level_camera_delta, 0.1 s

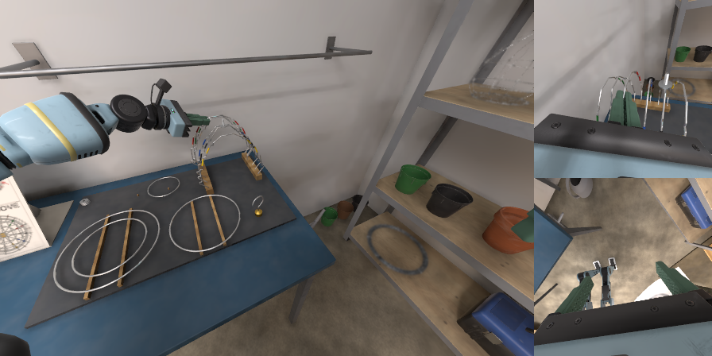R 384 191 119, 0 100 -1, 99 0 -14, 110. L -205 233 571, 65 35 68, 57 37 -73, 2. Base. Head 7 40. Camera 466, 0 64 77, 100 0 0

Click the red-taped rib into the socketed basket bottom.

R499500499 L461488482500500500498 B500500500
